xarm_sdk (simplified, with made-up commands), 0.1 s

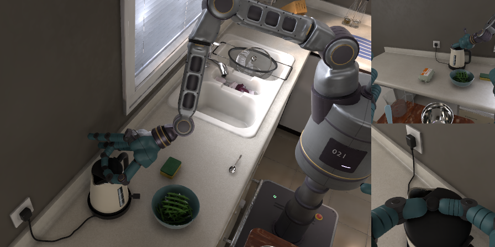R 716 -796 229, 64 -60 -48, -68 -74 1, 16, tips 0 -24 206, 37 149 220, 0 20 209, -37 149 220. L 609 95 478, 36 -93 -7, -93 -36 -5, 202, tips 0 120 232, 37 -117 234, 0 -117 234, -37 -117 234. Camera 1374 -237 1342, -66 -26 -70, -45 89 10
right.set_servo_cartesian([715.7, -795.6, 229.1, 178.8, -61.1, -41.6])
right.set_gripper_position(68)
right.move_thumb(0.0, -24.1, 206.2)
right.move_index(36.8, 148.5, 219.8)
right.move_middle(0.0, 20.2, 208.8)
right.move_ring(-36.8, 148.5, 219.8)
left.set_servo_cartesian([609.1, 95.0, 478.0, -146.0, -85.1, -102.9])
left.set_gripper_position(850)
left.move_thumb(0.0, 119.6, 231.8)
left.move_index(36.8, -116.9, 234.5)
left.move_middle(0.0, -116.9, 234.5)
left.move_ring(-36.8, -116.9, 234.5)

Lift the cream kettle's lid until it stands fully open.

right.set_servo_cartesian([724.4, -793.8, 228.9, 179.4, -69.4, -42.1])
right.set_gripper_position(6)
right.move_thumb(0.0, -9.0, 198.8)
right.move_index(36.9, 144.4, 222.3)
right.move_middle(0.0, -5.1, 194.0)
right.move_ring(-36.9, 144.4, 222.3)
left.set_servo_cartesian([608.5, 95.1, 478.0, -145.2, -85.1, -103.7])
